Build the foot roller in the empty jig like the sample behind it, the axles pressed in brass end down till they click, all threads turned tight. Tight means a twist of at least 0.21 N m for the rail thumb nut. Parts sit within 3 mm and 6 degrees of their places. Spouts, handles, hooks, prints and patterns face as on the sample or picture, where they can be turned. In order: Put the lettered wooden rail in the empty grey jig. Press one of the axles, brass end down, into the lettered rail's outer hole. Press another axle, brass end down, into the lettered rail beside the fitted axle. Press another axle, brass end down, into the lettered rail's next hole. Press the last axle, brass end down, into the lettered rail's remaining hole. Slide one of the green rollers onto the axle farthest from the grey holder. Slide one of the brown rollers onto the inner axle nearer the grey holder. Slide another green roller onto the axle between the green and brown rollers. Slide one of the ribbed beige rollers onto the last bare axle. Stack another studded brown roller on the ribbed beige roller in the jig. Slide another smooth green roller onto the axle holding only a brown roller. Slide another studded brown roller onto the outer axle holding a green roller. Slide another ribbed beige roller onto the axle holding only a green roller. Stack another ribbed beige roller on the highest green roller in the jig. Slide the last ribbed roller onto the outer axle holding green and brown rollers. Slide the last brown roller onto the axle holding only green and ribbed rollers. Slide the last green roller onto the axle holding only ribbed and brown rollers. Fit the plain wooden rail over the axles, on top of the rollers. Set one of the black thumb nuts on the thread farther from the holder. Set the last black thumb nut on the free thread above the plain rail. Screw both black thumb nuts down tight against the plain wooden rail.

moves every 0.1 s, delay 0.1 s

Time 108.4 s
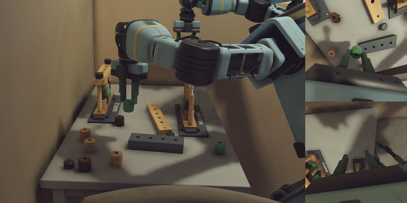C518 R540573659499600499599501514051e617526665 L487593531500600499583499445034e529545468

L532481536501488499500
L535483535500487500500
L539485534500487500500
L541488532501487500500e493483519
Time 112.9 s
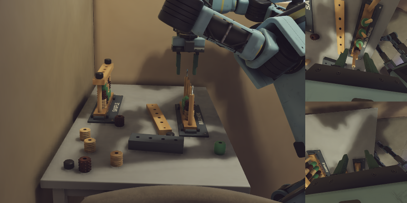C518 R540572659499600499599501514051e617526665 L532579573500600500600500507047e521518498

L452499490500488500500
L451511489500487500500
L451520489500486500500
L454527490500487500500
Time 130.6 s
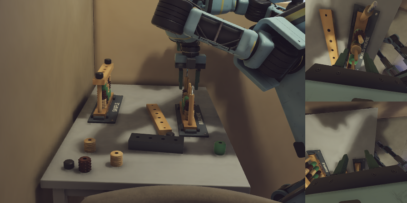C518 R540572659499600499599501514051e617526665 L538595585500600500600500499047e517521514

L495465495
L488472488
L479479480500500500503
L470487471
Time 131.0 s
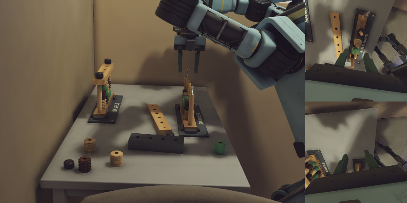C518 R540573659499600499599501514051e617526665 L536579583500600500600500499047e519517508

L465496466e502519464
L463503464499500500500e502524464
L463508465
L464512465
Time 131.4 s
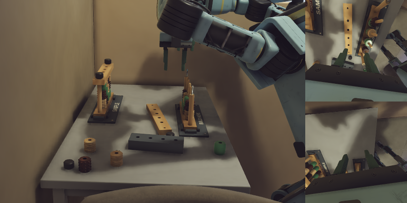C518 R540572658499600499599501514051e617526665 L521576569501600500600499499050e520524492

L465514465
L465516466
L465518466
L466520467
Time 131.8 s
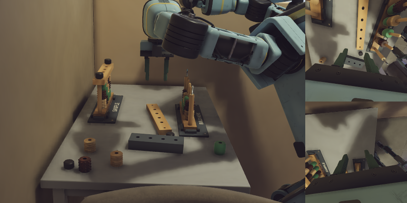C518 R540572659499600499599501514051e617526665 L505583553501600500600499499050e523533479

L467521468
L467522468
L466522468
L466523468
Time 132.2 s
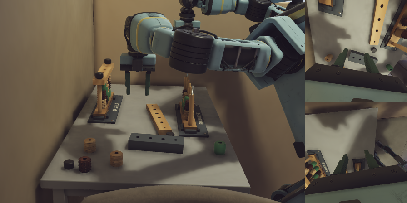C518 R540572659499600499599501514051e617526665 L491592539501600500600499499050e527541472

L467523468
L467523468
L467523468
L467522468
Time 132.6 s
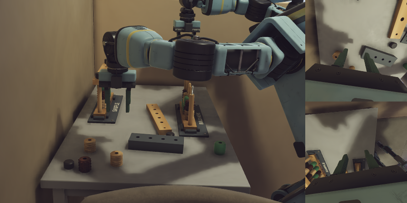C518 R540572659499600499599501514051e617526665 L476602525501600500600499499050e528545469

L468520470e495504504
L473517474
L479513480
L486507488
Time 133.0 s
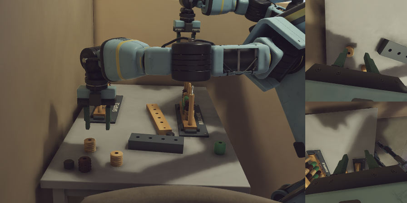C518 R540573659499600499599501514051e617526665 L462611511501600500600499499050e526546471

L492504493
L496502497
hold
hold
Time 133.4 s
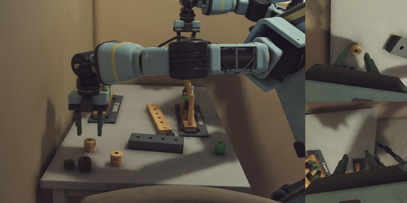C518 R540572659499600499599501514051e617526665 L458614507501600500600499499050e525546473

hold
hold
L500506500
L500513500
L500514500
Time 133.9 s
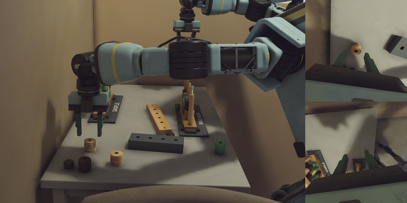C518 R540572659499600499599501514051e617526665 L458615507501600500600499499050e525546473

L500511500
L500507500
hold
hold
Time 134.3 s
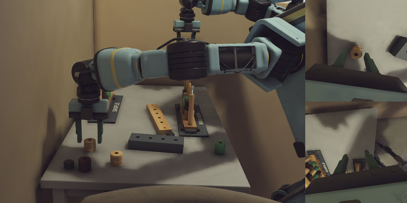C518 R540572659499600499599501514051e617526665 L458620507501600499600499499050e524547474

L500500500500500500472
hold
hold
hold
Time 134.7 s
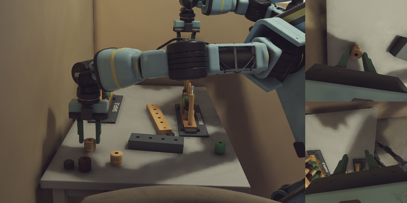C518 R540572659499600499599501514051e617526665 L458620507501600499600499499035e524547474

hold
hold
L500490501
L502480502
L509472507
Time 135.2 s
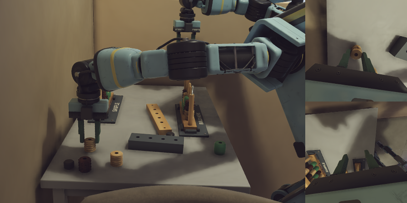C518 R540573659499600499599501514051e617526665 L458618507501600499600499499035e525546474

L516467513
L525466521
L532470527
L536474530
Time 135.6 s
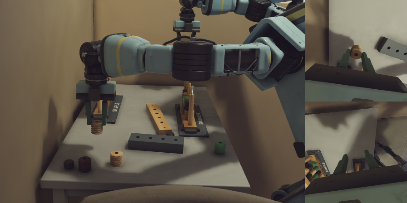C518 R540572659499600499599501514051e617526665 L465605513500600500600500499035e528546470

L538477531
L538480532
L539482533
L540483533
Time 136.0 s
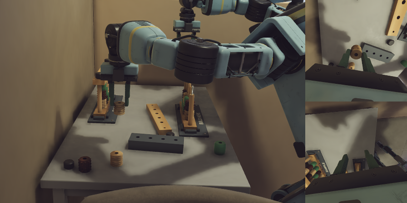C518 R540572659499600499599501514051e617526665 L481594527500600499600500499035e529545468

L540484533e495492507
L540486533e493490511
L540487534e492485514
L540487534e491483517
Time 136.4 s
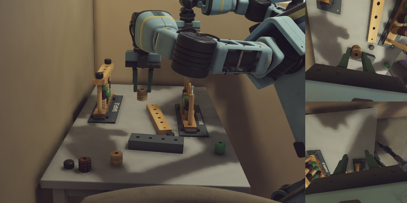C518 R540572659499600499599501514051e617526665 L499587541500600499600500499035e527541471

L541488534
L541490534
L541490535
L540491534
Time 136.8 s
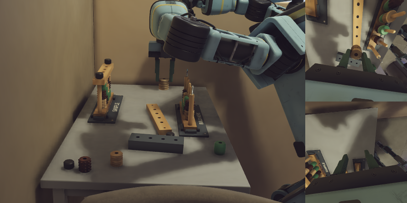C518 R540572659499600499599501514051e617526665 L516581555500600499600500499035e523532480

L539493533
L534496529e494482531
L526498522
L517499515
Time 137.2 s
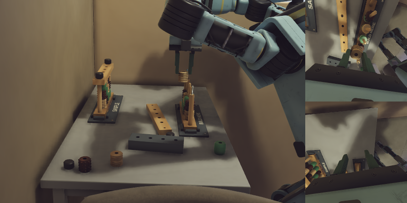C518 R540573659499600499599501514051e617526665 L533578569500600499600500499035e520522494

L510499509
L505500504
hold
hold
